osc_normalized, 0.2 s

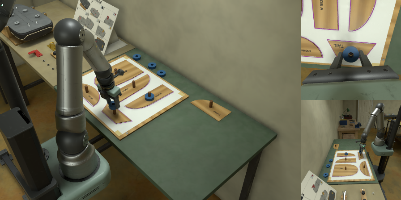R 357 213 80, 14 2 -99, 18 -98 0, 49. Base. Camera -247 -821 1119, 48 59 -65, 76 -65 -3

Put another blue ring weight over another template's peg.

[-0.001, 0.000, -0.064, 0.000, 0.000, 0.000, 0.28, 0.000, 0.000, 0.000]
